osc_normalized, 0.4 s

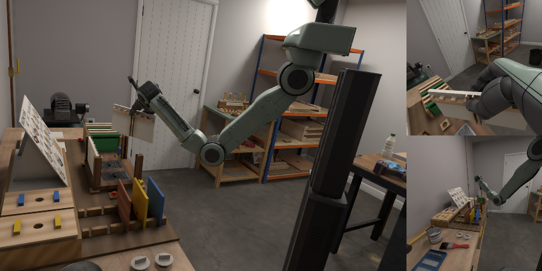R 746 -58 333, 70 -17 -69, -21 -98 3, 9, tips 20 41 148, 29 69 150, 5 69 150, -16 70 145. Base. Camera 51 1105 679, 28 -92 -29, -93 -33 15

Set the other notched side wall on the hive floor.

[0.013, -0.017, -0.115, -0.002, 0.002, -0.448, 1.00, -0.004, -0.003, 0.006, 0.000, 0.000, 0.000, 0.000, 0.000, 0.000, 0.000, 0.000, 0.000, 0.000, 0.000, 0.000]
